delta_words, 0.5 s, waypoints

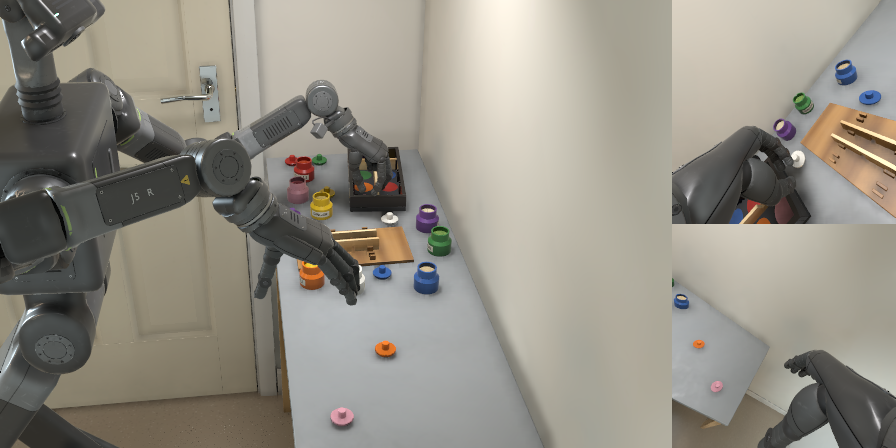R -47 691 939, 0 100 0, 100 0 7, 96, tips 15 -12 123, 21 106 124, 4 106 125, -13 107 122, -28 104 102. L 65 946 1655, 1 100 -1, -97 1 24, 13, tips 15 -33 125, 24 -61 125, 6 -61 125, -10 -40 66, -22 -39 60. Base. Camera 1030, 0 53 85, 100 1 0

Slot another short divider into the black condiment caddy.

L left 7 near 66 tipnear 1 cw 34 tipright 1 close 1t500500500i500500500m500500500r500499499l500500500 B500500500
